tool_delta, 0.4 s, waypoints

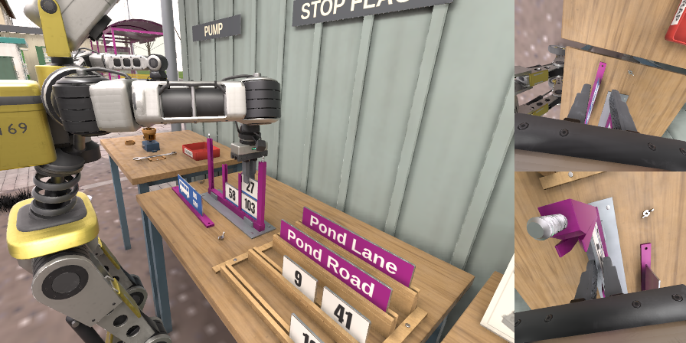R -18 329 817, 0 100 0, -80 0 -60, 11. L -373 191 1087, 0 100 0, 80 0 60, 30. Base. Camera 493, 1 35 94, 100 -3 0

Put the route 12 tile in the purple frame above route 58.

R500500496500500500519
